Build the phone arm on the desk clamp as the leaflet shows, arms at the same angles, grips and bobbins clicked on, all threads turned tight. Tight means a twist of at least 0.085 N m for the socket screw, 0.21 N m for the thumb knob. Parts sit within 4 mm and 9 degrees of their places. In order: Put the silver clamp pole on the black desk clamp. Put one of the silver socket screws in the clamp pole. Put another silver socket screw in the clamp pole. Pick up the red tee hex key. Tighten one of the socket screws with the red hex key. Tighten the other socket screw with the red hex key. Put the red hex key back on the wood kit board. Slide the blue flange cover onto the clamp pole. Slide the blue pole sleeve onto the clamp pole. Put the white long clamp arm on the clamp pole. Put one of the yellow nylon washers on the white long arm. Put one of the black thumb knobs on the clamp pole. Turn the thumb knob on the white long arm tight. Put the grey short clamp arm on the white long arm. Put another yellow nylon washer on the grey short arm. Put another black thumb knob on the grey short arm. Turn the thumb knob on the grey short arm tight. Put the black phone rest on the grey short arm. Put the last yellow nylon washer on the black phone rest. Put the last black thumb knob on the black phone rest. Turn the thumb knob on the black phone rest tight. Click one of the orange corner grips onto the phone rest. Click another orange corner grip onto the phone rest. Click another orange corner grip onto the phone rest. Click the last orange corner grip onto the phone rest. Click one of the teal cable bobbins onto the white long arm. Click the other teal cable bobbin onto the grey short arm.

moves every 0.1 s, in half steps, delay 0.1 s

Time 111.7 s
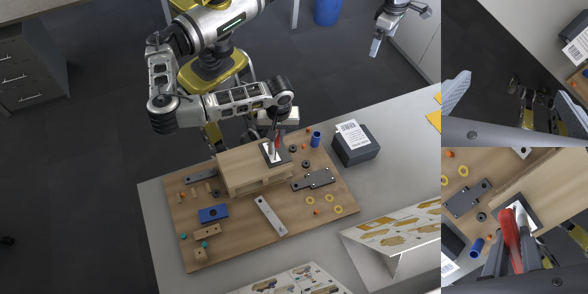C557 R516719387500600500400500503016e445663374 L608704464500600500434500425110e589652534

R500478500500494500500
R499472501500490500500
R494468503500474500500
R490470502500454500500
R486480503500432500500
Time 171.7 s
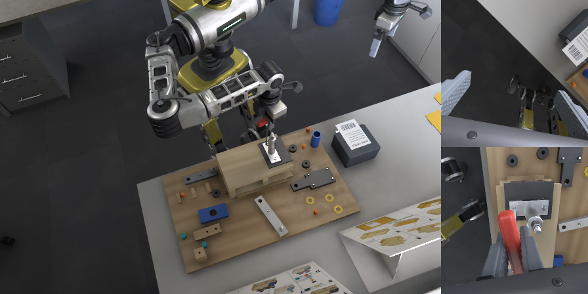C557 R511721402500600500548500413016e445666373 L608704464500600500434500425110e589652534

R500500500500534500500e497490500
R500500500500568500500
R500498500500580500500
R500500500500576500500
R500500500500548500500
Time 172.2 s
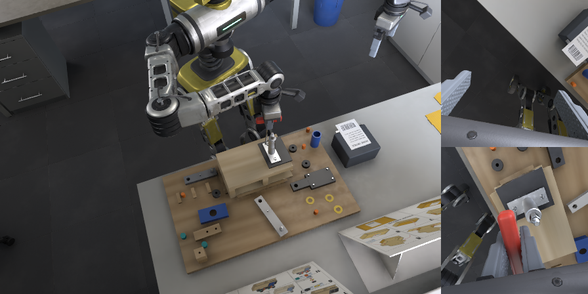C557 R511721402500600500511500401016e445664373 L608704464500600500434500425110e589652534

hold
R500498500500502500500
hold
R500500500500506500500
R500500500500534500500
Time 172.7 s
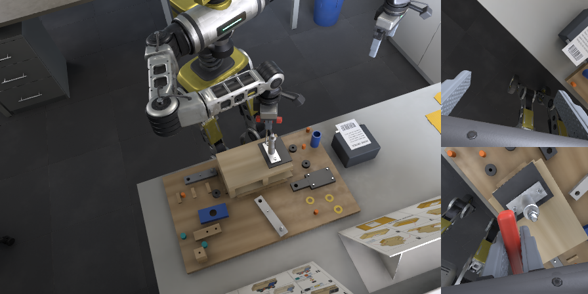C557 R511721402500600500489500401016e445664373 L608704464500600500434500425110e589652534

R500500500500564500500
R500500500500578500500
R500500500500576500500e499490501
R500500500500548500500
hold
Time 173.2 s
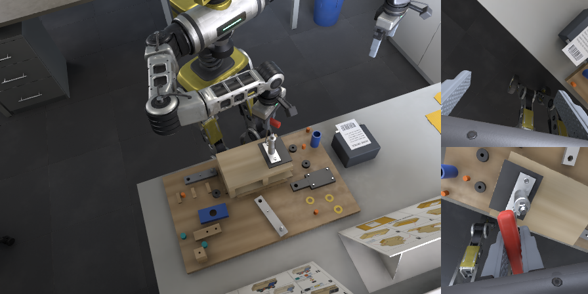C557 R511721402500600500436500423016e445663374 L608704464500600500434500425110e589652534

hold
hold
R500500500500534500500
R500500500500568500500
R500498500500580500500
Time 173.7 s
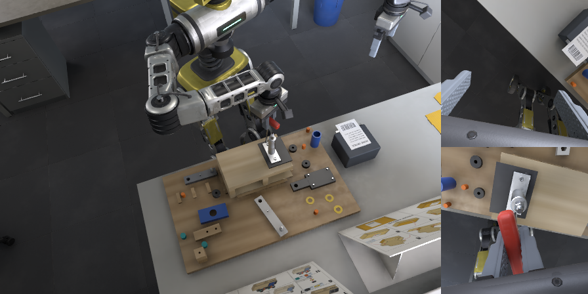C557 R511721402500600500422500437016e445663374 L608704464500600500434500425110e589652534

R500498500500576500500
R500500500500548500500
hold
R500500500500502500500
hold
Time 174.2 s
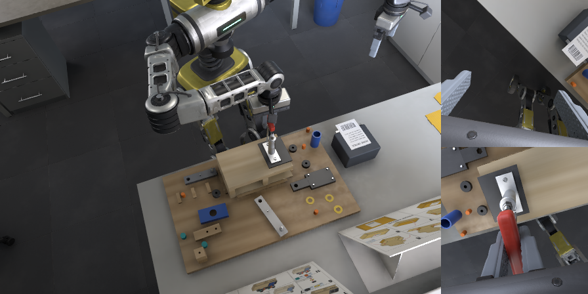C557 R511721402500600500403500476016e445662374 L608704464500600500434500425110e589652534

R500500500500506500500
R500500500500534500500e499490501
R500500500500564500500
R500498500500578500500
R500498500500576500500
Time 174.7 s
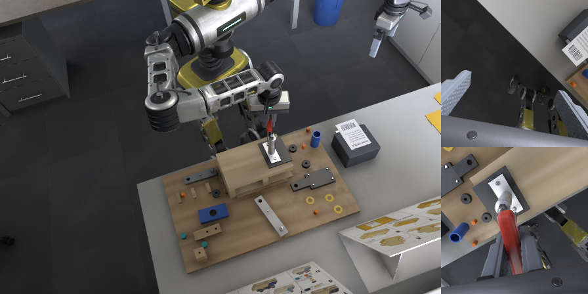C557 R511721402500600500400500500016e445660374 L608704464500600500434500425110e589652534

R500500500500548500500
hold
hold
hold
R500500500500528500500
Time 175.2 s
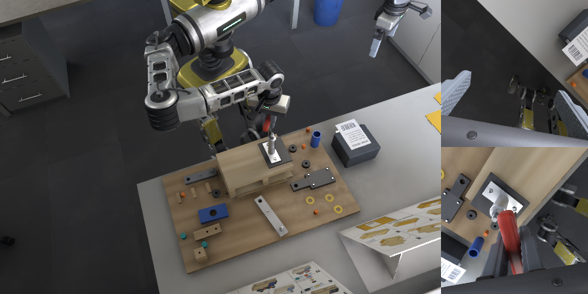C557 R511721402500600500407500536016e445660374 L608704464500600500434500425110e589652534

R500500500500556500500
R500500500500568500500
R500500500500564500500
R500498500500540500500
hold
